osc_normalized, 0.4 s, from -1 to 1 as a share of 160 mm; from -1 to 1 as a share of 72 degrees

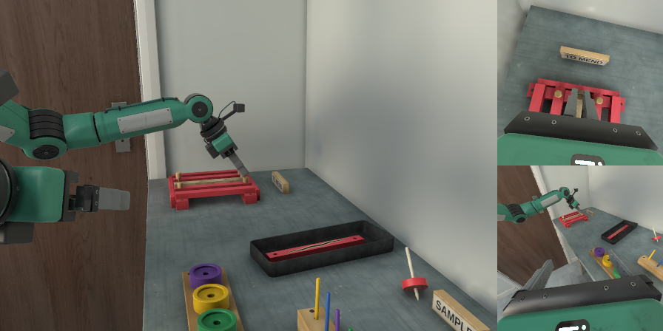R 438 -165 222, 48 79 -37, 86 -51 3, 110. L 826 437 57, 54 -6 -84, -11 -99 0, 11. Base. Camera 479 -686 386, 30 92 -26, 95 -31 -2

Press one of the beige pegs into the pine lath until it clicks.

[0.000, -0.002, 0.000, 0.000, 0.000, 0.000, -1.00, 0.000, 0.000, -0.014, 0.000, 0.000, 0.000, 1.00, 0.000, 0.000, 0.000]
